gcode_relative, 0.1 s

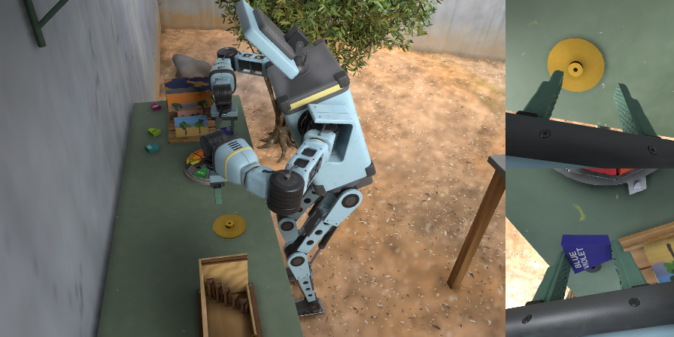R 349 -204 93, -3 -24 -97, 100 -9 0, 49. L 405 289 141, 1 0 -100, 3 -100 0, 62. Base. Camera 400 1376 1071, -8 -79 -61, -99 11 -1

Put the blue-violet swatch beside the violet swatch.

T1 G91 G1 X1.5 Y26.6 Z-0.6 A0.1 B0.0 C-3.8 S37.7
